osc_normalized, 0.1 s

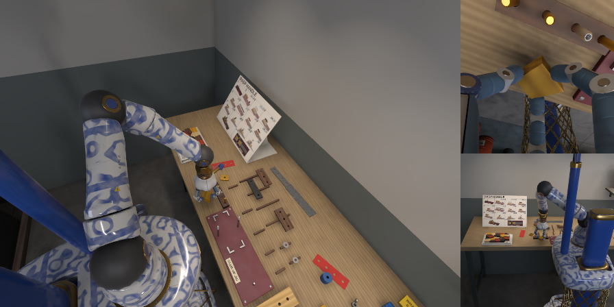R 339 250 51, 0 1 -100, -15 -99 0, 34, tips 0 -25 146, 22 12 146, -22 13 146. Base. Camera 196 -217 842, 32 60 -74, 90 -43 4

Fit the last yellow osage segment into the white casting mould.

[-0.001, 0.059, 0.022, 0.001, 0.000, 0.199, 0.73, 0.000, 0.000, 0.000, 0.000, 0.000, 0.000, 0.000, 0.000, 0.000, 0.000, 0.000, 0.000]
